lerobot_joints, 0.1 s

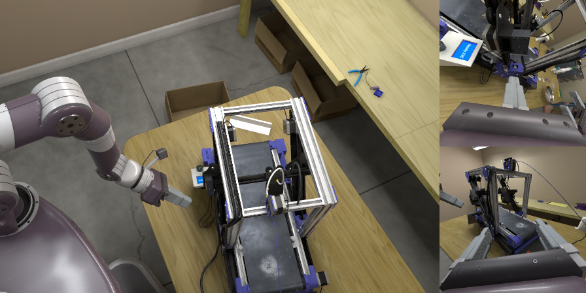R joints 94 52 56 102 -106 -77 139, 262 -293 223, 96 27 -7, 28 -94 22, 94. L joints -11 17 66 98 -45 -55 -139, 398 -9 214, 46 -68 -57, -41 -73 55, 0. Torso joints 729. Camera 205 -322 1173, 35 35 -87, 75 -67 3
{"right_j1.pos": 94.5, "right_j2.pos": 51.7, "right_j3.pos": 55.6, "right_j4.pos": 102.1, "right_j5.pos": -105.8, "right_j6.pos": -76.8, "right_j7.pos": 139.0, "right_grip.pos": 100, "left_j1.pos": -10.9, "left_j2.pos": 16.5, "left_j3.pos": 65.8, "left_j4.pos": 98.0, "left_j5.pos": -45.0, "left_j6.pos": -55.4, "left_j7.pos": -138.6, "left_grip.pos": 0, "t1.pos": 728.9}

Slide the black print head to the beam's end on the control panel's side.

{"right_j1.pos": 94.5, "right_j2.pos": 51.7, "right_j3.pos": 55.6, "right_j4.pos": 102.2, "right_j5.pos": -105.7, "right_j6.pos": -76.8, "right_j7.pos": 139.1, "right_grip.pos": 100, "left_j1.pos": -2.9, "left_j2.pos": 9.9, "left_j3.pos": 60.8, "left_j4.pos": 102.3, "left_j5.pos": -60.8, "left_j6.pos": -53.9, "left_j7.pos": -139.6, "left_grip.pos": 0, "t1.pos": 728.8}
